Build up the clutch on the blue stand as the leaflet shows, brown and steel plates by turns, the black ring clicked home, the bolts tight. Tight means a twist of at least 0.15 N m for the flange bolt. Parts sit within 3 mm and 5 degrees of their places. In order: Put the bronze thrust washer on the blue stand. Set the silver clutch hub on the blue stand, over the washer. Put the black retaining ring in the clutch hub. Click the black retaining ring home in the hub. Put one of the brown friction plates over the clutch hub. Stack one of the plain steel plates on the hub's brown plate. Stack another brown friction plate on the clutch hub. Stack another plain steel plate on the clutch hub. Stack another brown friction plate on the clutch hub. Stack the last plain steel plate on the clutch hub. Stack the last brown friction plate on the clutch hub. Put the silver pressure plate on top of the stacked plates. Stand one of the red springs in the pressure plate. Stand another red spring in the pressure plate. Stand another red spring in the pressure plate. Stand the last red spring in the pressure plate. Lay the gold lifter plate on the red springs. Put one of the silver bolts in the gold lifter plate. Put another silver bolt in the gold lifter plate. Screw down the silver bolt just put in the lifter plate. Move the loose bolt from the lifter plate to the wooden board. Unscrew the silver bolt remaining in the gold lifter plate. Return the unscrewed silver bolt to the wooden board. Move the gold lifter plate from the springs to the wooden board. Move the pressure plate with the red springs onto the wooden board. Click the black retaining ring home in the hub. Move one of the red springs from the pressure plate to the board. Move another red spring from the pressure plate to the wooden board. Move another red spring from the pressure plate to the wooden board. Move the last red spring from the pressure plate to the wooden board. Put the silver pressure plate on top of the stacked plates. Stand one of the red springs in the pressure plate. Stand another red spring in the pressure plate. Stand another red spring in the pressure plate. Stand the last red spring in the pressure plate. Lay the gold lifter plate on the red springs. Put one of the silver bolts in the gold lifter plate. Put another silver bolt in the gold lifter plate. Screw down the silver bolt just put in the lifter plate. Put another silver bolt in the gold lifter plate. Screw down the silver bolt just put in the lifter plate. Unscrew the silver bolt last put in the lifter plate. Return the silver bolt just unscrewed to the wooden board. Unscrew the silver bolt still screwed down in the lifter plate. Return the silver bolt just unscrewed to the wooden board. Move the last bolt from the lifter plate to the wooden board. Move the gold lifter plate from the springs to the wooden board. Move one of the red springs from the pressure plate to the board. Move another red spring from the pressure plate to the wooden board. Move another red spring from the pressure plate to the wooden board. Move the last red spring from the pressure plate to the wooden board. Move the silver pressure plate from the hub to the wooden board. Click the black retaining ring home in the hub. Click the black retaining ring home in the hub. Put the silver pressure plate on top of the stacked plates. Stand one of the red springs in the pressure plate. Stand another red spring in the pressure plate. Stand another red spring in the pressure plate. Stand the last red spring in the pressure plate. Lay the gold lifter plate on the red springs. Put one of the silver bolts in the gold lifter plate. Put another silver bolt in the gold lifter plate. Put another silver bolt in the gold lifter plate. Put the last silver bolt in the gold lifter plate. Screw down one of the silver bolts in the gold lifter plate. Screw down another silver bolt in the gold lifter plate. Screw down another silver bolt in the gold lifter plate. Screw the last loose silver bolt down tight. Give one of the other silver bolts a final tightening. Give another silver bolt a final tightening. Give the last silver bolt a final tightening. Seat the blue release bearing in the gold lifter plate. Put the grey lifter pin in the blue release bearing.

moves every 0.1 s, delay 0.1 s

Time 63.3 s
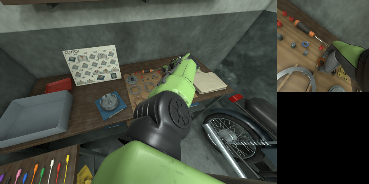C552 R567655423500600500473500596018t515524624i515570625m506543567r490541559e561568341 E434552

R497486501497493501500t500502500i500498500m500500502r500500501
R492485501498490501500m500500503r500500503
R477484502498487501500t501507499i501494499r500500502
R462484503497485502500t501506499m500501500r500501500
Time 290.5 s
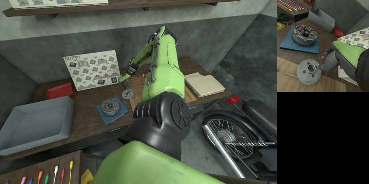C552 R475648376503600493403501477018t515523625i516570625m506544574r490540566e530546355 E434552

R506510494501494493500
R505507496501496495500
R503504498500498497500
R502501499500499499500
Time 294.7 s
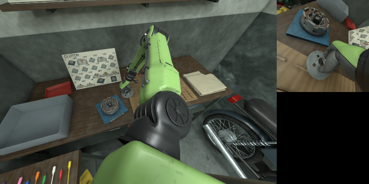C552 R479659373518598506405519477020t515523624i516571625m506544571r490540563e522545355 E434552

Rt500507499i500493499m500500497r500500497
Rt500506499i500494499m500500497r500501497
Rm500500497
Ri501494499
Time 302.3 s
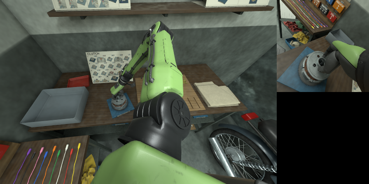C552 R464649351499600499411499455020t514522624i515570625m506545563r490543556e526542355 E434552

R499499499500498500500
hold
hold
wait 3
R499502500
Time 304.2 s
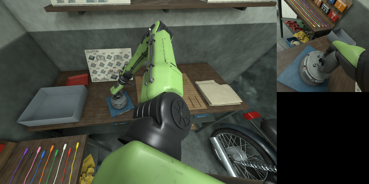C552 R464649351499600499411499454020t514522624i515570625m506545563r490543556e525542355 E434552

R500504499
R500504500
R500503500
R500503500e499503500
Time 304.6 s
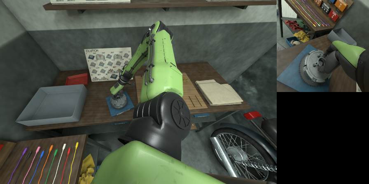C552 R464649351499600499411499454020t514522624i515570625m506545563r490543556e525542355 E434552

R500503499e499503500
Re499503500
R499501500
hold
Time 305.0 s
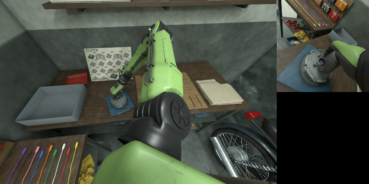C552 R464649351499600499411499454020t514522624i515570625m506545563r490543556e525542355 E434552

Rt502514497
R500500500
hold
hold
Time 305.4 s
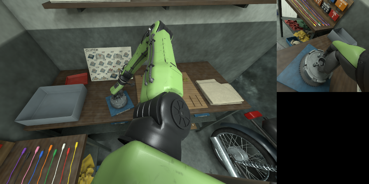C552 R464649351499600499411499454020t515522624i515570625m506545563r490543556e525542355 E434552

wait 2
Rt501510498i501491498
Rt500502500i500498500
Rt500499500i500501500
Rt500497500i500502500
Rt500496500i500503500
Rt500496500i500504500
Rt500496500
hold
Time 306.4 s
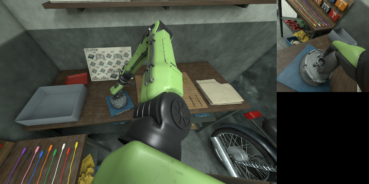C552 R464649351499600499411499454027t515518624i515575625m506545563r490543556e525542355 E434552

Rm500500501
Rm500499505r500498505
Ri500501500m500500506r500499505
Rm500500506r500499505
Rm500500505r500499504
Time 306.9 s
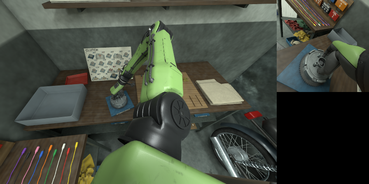C552 R464649351499600499411499454029t515516624i515576625m506544567r490541560e525542355 E434552

Rt500501500m500499504r500499504
Rm500499503
R500498500499499500500m500500502r500500502
R500494500497496500500m500500502
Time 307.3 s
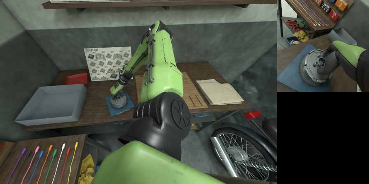C552 R464649351499600499411499454029t515516624i515577625m506543572r490540564e525542355 E434552

R500489501494494501500r500500501
R500484501491494501500
R500481507490498500500t500505500i500495500
R502482521491506500500
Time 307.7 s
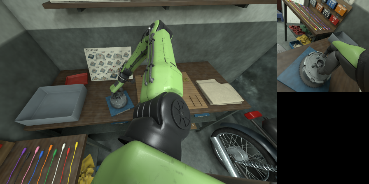C552 R464644351498600490415493448029t515517624i515577625m506543574r490540566e524541355 E434552

R505485536493513499500i500495500
R511490545496516498500t500504500i500495500
R515494550498517498500i500495500
R520498549500518497500t500504500
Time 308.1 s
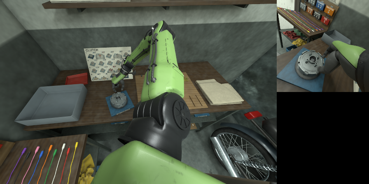C552 R466638364497598481408490462021t515522624i515572625m506543574r490540566e528542355 E434552

R523500548502518496500t500499500i500499500
R527502546502518496500t501504499i501495499m500500499
R529502544502518497500t500499500i500499500m500501500
R531500543502518497500t500505499i500495499m500500499
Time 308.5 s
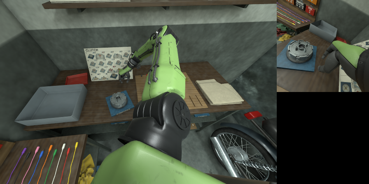C552 R476637385496598482401494488017t515524624i515568625m506543574r490540566e533546354 E434552

R532498542502518496500t501510498i501491498m500500497r500500497
R532497539502518496500t501514497i502487496
R532496536502518497500t500498501i500504501m500500502r500500501
R534496534502518497500i498509502m500500502
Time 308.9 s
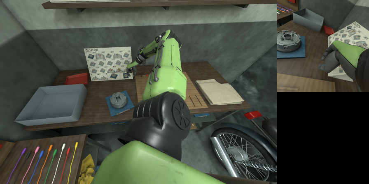C552 R490637403497599486401499516003t516533622i517558623m506543571r490541563e536550353 E434552

R535495532502519497500m500500502
R534494530502519497500i499503501m500500501
R534492529502518497500
R534491527502518497500
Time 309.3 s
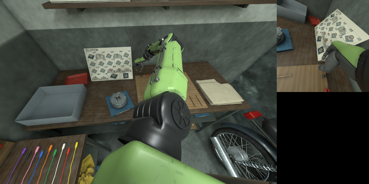C552 R505634417497599489410502543013t515527624i515567625m506543574r490540566e539552353 E434552

R533491524502518498500
R531491521502517498500
R527492518502515498500
R520494513501511498500
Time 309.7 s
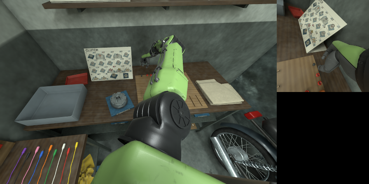C552 R520631428497600492424503565014t515526624i515567626m506543574r490540566e541554352 E434552

R513496509501508498500
R508497506501505499500
R505498503
R502499501500501500500
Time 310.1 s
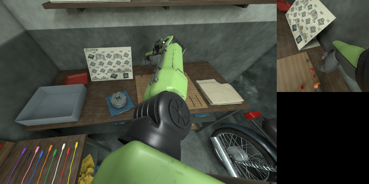C552 R526629433498600494433504575014t515526624i515567626m506543574r490540566e542554352 E434552

hold
hold
hold
R500503500e499503500
R500510500e500510500
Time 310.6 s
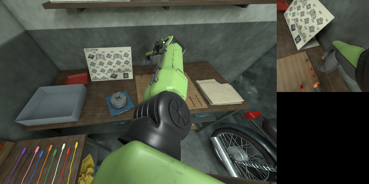C552 R527628433498600494434504575014t515526624i515567626m506543574r490540566e542554352 E434552

R500518500e500518500
R500524500e500522500
R500527501e501523500
R500527501e501523500
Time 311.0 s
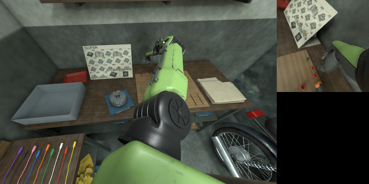C552 R527629433498600494434504575014t515526624i515567626m506543574r490540566e542554352 E434552

R500523500e500522500
R500517500e499521500
R500509501e498513501
hold
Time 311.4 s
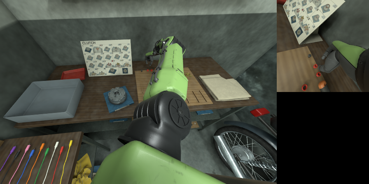C552 R527629433498600494434504575014t515526624i515567626m506543574r490540566e542555352 E434552

hold
hold
hold
hold
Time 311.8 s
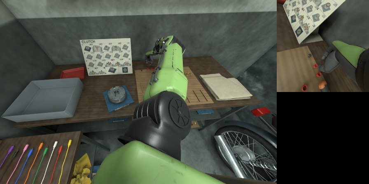C552 R527628433498600494434504575014t515526624i515567626m506543574r490540566e541554352 E434552

hold
hold
R500508499501503499500
R500516499501505499500
R500520499502507499500
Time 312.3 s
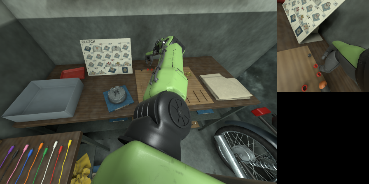C552 R527630433499600494435504576014t515526624i515567626m506543574r490540566e542555352 E434552

R500520500502508500500
R499518499502509500500
R500516499502508499500
R500512499502507499500
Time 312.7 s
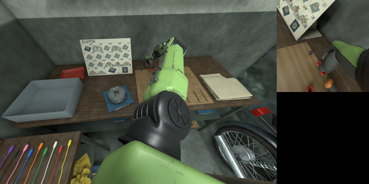C552 R527638433499600497445502583014t515526624i515567626m506543574r490540566e543556351 E434552

R500509499502506499500
R500506500502504499500
R499504500501503500500
hold
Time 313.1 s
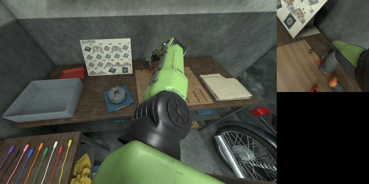C552 R527643433500600500452500588014t515526624i515567626m506543574r490540566e543556351 E434552

hold
hold
Rt500504500i500495500
Rt500505500i501494500
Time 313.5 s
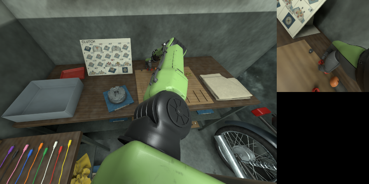C552 R527643433500600499453500589014t515526624i515567626m506543574r490540566e543556351 E434552

Rt500505500i501494500
Rt500504500i501494500
Rt500504500i500494500
Rt500502499i500496498
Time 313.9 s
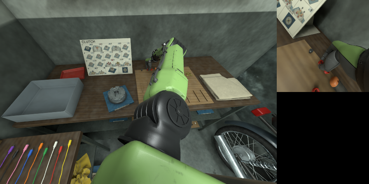C552 R527643433500600499453500589006t515531625i516561626m506543574r490540566e543556351 E434552

Rt500505498i500494497m500500497r500500497
Rt500506498
Rt500508499i501494499m500500497r500500497
Rt500508499m500500497r500500497
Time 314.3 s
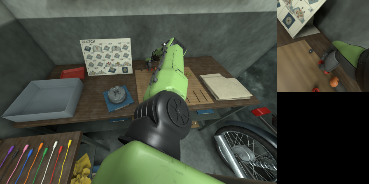C552 R527643433500600499453500588005t515531624i516559625m507543572r490541563e543556351 E434552

Ri501493499m500500497
hold
R500495500t500506498m500500497r500501498e500494500
R500487499e500486500
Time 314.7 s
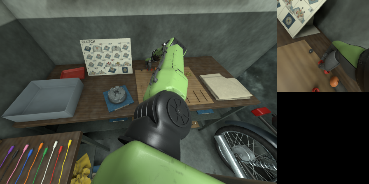C552 R527643433500600499453500589005t515532625i516560626m507544569r490541561e543556351 E434552

R500479499e500480500
R500477498e500478500
R500481499e500481500
R500490499e500489500
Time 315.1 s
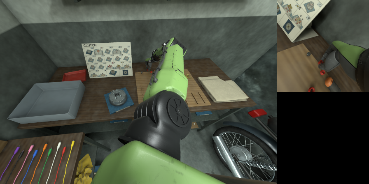C552 R527643433500600499453500588005t515532624i516560626m507544567r490542559e543557352 E434552

hold
hold
hold
hold
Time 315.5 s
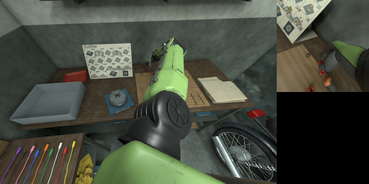C552 R527643432500600499453500589005t515532624i516560626m507544567r490542559e543556351 E434552

R499499500500499500500
R494499497500496500500
R487500494500491500500
R481500490500487500500
R476499487499484500500
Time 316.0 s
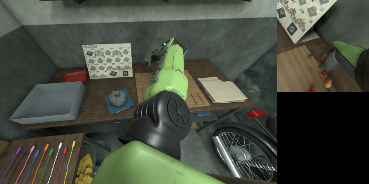C552 R524643431500600499448500585005t515532624i516560626m507544567r490542559e543556351 E434552

R474499485499482501500
R473499483499481501500
R474499482499481501500
R474498482499481500500
